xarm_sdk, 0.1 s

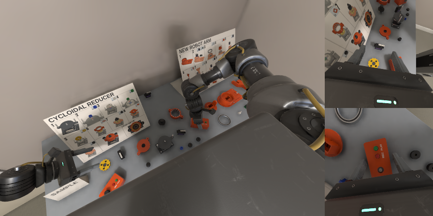R 334 -407 41, -22 -32 -92, -82 57 0, 76. L 356 192 159, 15 -75 -64, -98 -20 0, 74. Base. Camera 115 -31 714, 51 -25 -82, -44 -90 0
right.set_servo_cartesian([334.1, -406.9, 40.9, -179.7, -22.9, -124.9])
right.set_gripper_position(584)
left.set_servo_cartesian([356.5, 192.0, 159.2, -179.9, -50.1, -78.7])
left.set_gripper_position(573)
base.move(0.0, 0.0, 0.0)

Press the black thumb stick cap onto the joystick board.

right.set_servo_cartesian([342.0, -404.0, 75.8, -179.6, -23.4, -121.9])
left.set_servo_cartesian([337.5, 156.1, 154.1, -179.9, -50.1, -83.2])
left.set_gripper_position(480)
